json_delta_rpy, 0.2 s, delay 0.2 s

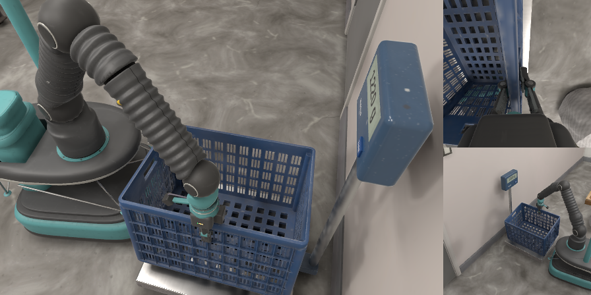R 529 -310 389, -1 -6 -100, -17 -98 6, 11. Camera 626 -667 1164, -9 64 -76, 100 9 -3

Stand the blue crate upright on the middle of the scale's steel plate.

{"arm": {"position": {"x": -2.2, "y": -12.0, "z": -14.8}, "rotation": {"roll": 1.1, "pitch": -0.1, "yaw": 0.3}, "grip": 0.00}}
